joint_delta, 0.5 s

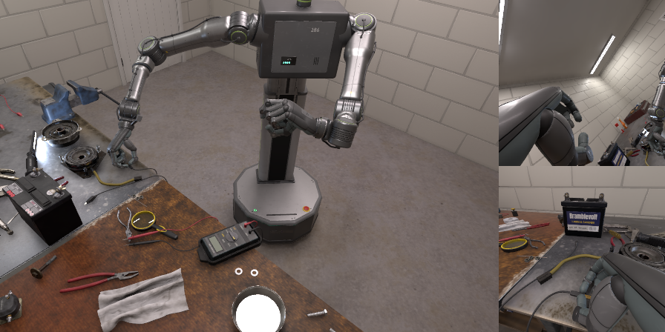R joints -23 71 89 59 -21 63, 460 -745 877, 41 34 -85, 65 -76 0, 0, tips 21 42 128, 22 65 130, 8 52 82, -12 48 73, -26 47 66. L joints 63 -7 57 99 -74 -73, 678 -226 1246, -10 -88 -47, 19 44 -88, 12, tips 20 -34 128, 21 -77 129, 7 -52 89, -12 -48 78, -25 -47 71. Torso joints 802. Camera 1544 -342 1843, -74 7 -66, 6 100 4

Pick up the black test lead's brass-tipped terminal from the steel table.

R492517511495502524500t500506497i501493496m500500495r500502496l500502496 Lt500500500i500501500m500500500r500500500l500500500
